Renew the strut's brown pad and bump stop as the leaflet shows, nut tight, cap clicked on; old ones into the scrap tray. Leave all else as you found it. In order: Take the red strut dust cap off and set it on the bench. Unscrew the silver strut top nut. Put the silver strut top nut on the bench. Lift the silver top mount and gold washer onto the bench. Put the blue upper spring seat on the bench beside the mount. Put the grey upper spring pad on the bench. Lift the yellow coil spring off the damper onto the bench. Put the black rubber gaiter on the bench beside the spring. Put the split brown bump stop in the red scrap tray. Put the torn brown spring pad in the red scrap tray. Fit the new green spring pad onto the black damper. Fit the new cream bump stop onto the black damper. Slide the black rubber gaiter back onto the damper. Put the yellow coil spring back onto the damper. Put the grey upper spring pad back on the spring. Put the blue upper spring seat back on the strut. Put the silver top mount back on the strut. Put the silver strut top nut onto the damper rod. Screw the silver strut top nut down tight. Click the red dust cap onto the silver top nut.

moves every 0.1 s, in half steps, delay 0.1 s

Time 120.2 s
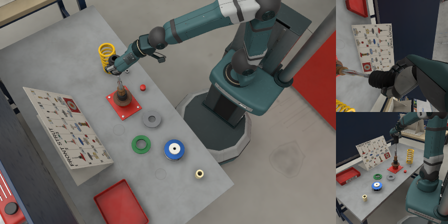C567 R460747404453577543433500426044t515516624i521575625m504576625e584674415

R448522559500514500500
R440544569500514502500
R442566568500514502500
R448582561500512502500
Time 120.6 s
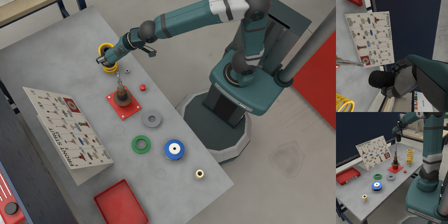C567 R450750415457577547427500432044t516516624i521575625m504576625e575676415

R458594549500510502500
R467602539500506500500
R475608531500506500500
R480612524
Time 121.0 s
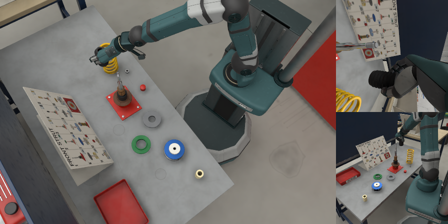C567 R441768425460577550422500437044t516516624i521575625m504576625e559681417

R485614519500502502500
R489612514500502502500
R492612510
R493614507
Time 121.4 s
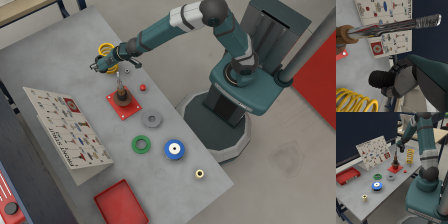C567 R438791429461577551420500439044t515516624i521575625m504576625e545689419

R495614505500500500500
R498610502
R500598500500500500500
R500580500
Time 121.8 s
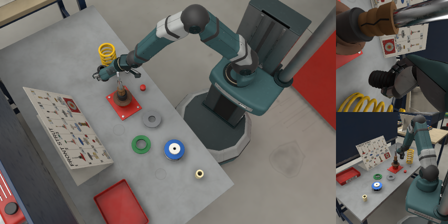C567 R437814431462577551420500440044t515516624i521575625m504576625e531701420

R500558500
R502538500
R500518498
R500504498
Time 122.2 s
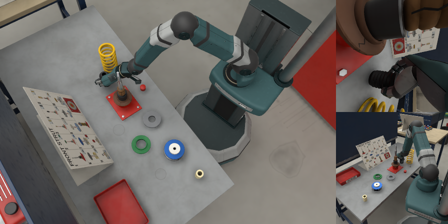C567 R437828431462577551420500440044t516516624i521575625m504576625e524710421

hold
hold
R500502500t501509499i500494499m500497499
Rt500503500i500498500m500499500
